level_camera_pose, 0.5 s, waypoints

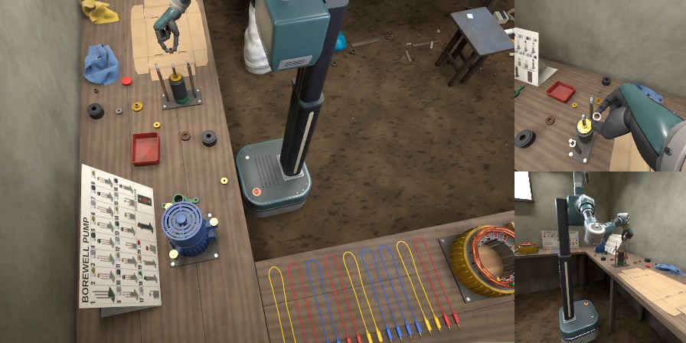R -296 979 967, 11 86 -49, -98 1 -21, 6, tips 16 31 124, 16 59 126, 7 45 63, -10 43 56, -22 41 51. Base. Camera 2036, 2 90 43, 100 -3 0
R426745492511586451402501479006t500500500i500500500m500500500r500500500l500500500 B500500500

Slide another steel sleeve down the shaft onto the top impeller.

R426745490511586451402501479000t501507498i501494498m500499502l500500501
